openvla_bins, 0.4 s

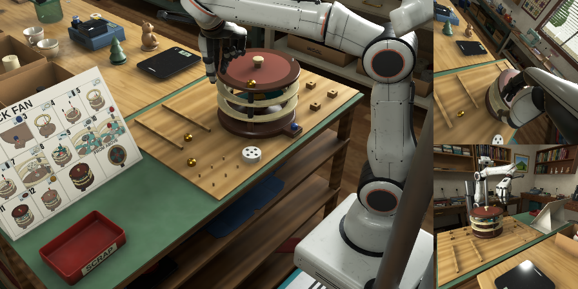R -2 -204 1277, 2 78 63, 31 -60 73, 32, tips 21 40 176, 33 93 178, 9 94 178, -14 57 94, -30 56 85. Base. Camera 883, -3 -78 -62

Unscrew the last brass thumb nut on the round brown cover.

194 111 114 128 146 143 61 128 128 128 128 128 128 128 128 128 128 128 128 128 128 128 128 128 128
